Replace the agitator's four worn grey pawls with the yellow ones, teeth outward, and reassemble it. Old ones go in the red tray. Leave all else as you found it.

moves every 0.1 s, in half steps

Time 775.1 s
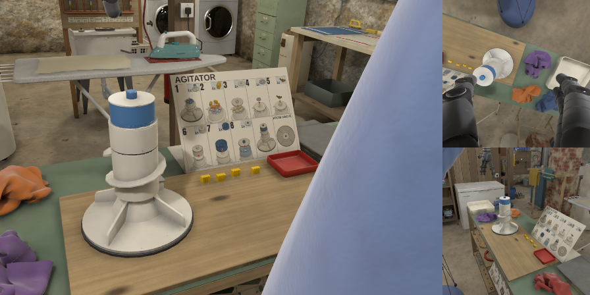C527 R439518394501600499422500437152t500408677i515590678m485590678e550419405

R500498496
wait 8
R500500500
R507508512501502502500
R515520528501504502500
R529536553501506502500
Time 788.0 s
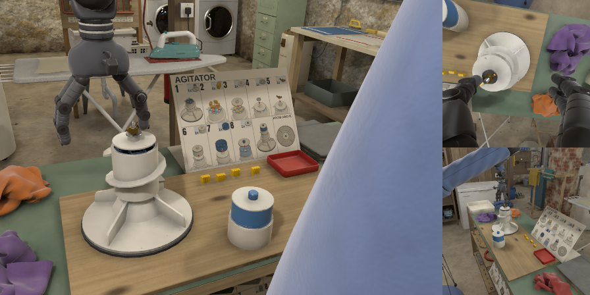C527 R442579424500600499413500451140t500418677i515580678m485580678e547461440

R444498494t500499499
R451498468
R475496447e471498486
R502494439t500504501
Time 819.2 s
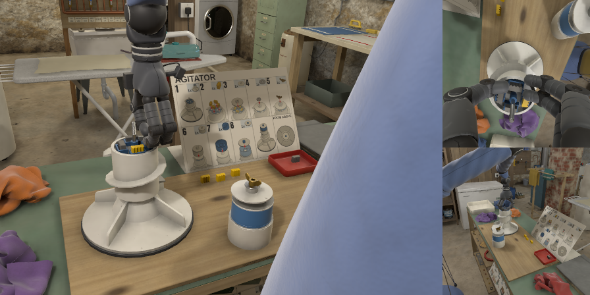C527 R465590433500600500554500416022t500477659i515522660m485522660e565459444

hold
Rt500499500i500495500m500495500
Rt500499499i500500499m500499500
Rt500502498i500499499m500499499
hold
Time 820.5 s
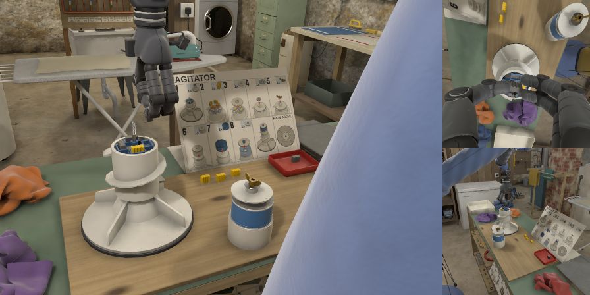C527 R467572435500600500550500414017t500479658i515517659m485520660e573451440

R577476560500528500500e581506509
R593498573499536498500e593522517
R601516576499542498500e593534519
R598528573500544500500e589540519
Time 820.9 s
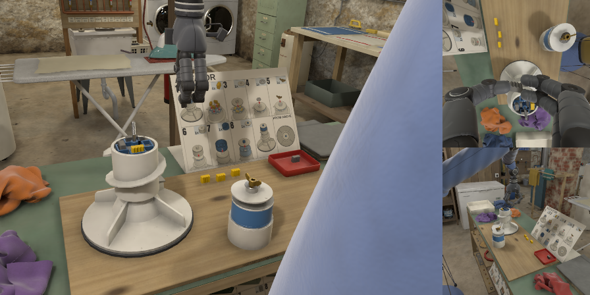C527 R486571450499600500527500404017t500479658i515517659m485520660e593454442

R594542570502546499500e583548519
R594554569501548497500e576554519
R591562567499548498500e571558517
R588562566502546499500e570558513
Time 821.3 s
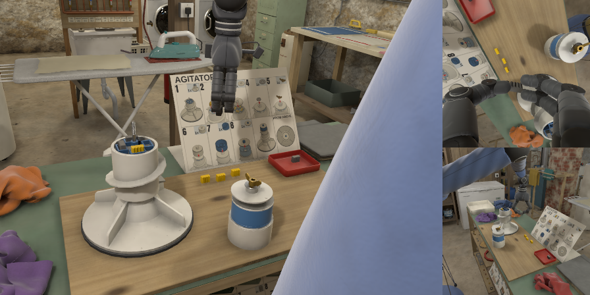C527 R507582466499600499492499400017t500479658i515516659m485520660e610465446

R590562566502546499500e566558510
R590560566502548499500e563554507
R591562567502548499500m500496498
R590562566502548499500t500503499i500499500
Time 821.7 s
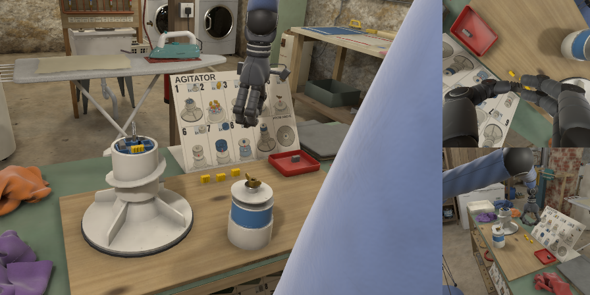C527 R526597481499600499457499410017t500479658i515516659m485520660e625477447

R589562568502548499500e553558503
R591564567502548499500e548552501
R588564564502546499500e540548499
R582566560502544499500
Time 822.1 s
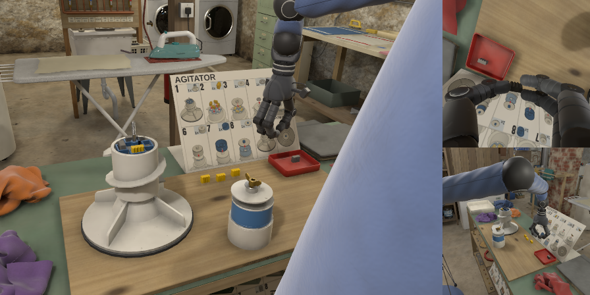C527 R546611497499600499428499430016t500479659i515516659m485520660e636488447

R563570546502534499500
R541572529502522499500
R520564513504510499500
R508550503504504499500e502546510
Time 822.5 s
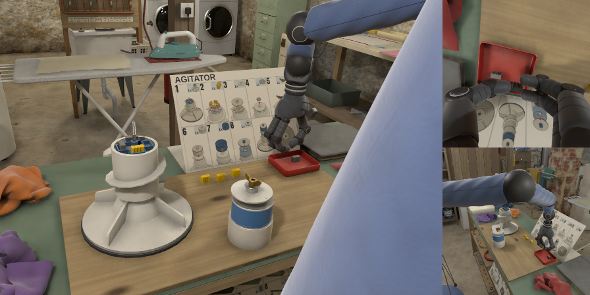C527 R556627504500600499417500445016t500479659i515516659m485520660e639497448

R499524498
hold
Rt500502500i500501501m500496499
R499496496
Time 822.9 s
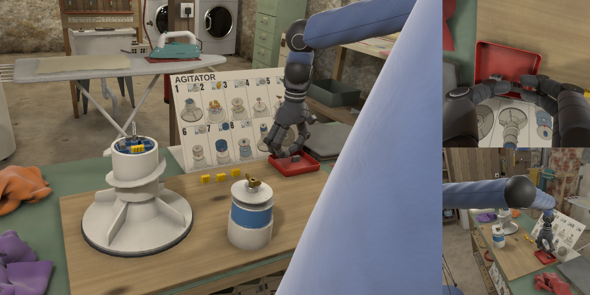C527 R556630504500600500416500445016t500479659i515516659m485519660e640501449

Rt500502499
hold
hold
R499496496
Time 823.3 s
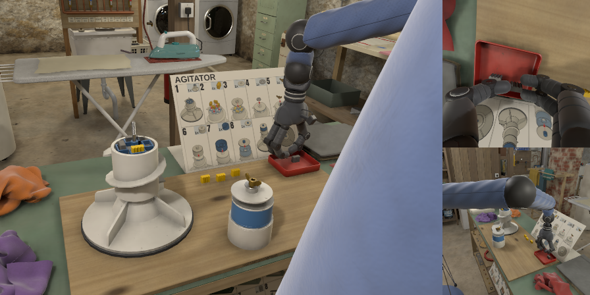C527 R556631504500600500416500445017t500479659i515516660m485519660e640501449

hold
hold
hold
R502508499e501524504
R504520500e504538505
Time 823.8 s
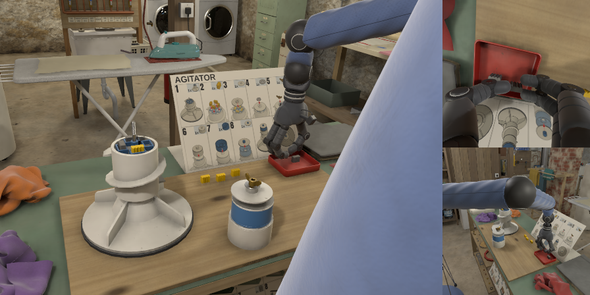C527 R556631504500600500417500445017t500478659i515516660m485519661e640502449

R507526502e504540505
R505520502m500498499e501528504
R504510500t500501500m500499500
Rt500499500i500501500m500501500
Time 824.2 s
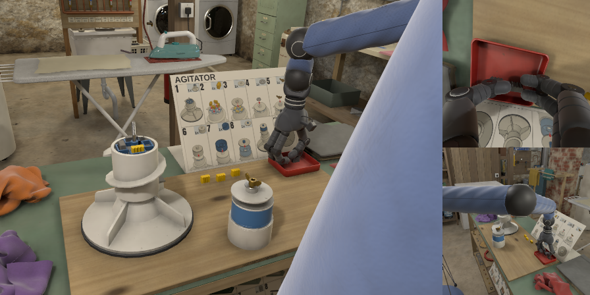C527 R557636505500600500416500445016t500479658i515516660m485520661e641508449

Rt500497501i500503500m500502500
Rt500495501i500504500m500503500
Rt500494501i500504500m500504500
Ri500503500
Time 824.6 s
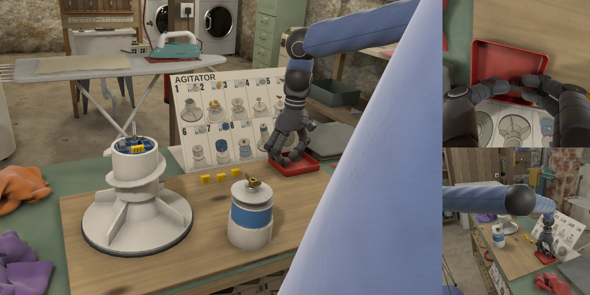C527 R557636505500600500417501445021t500477658i515519660m485522661e641508449

Rt500496501m500503500
R499498496t500496501
Rm500503500
R499494498
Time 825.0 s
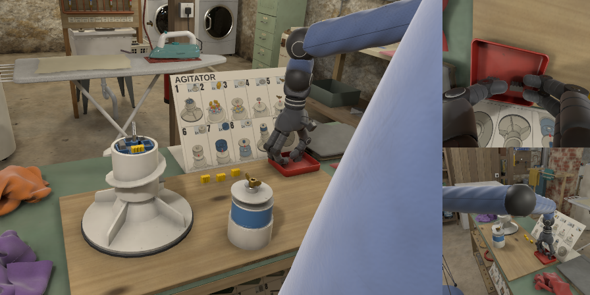C527 R557636505500600500416500445027t500473659i515521660m485524660e641508449

R499476498
R494456496t500500501m500501500
R474448484t500503500i500502500m500499500
R452456471m500498500
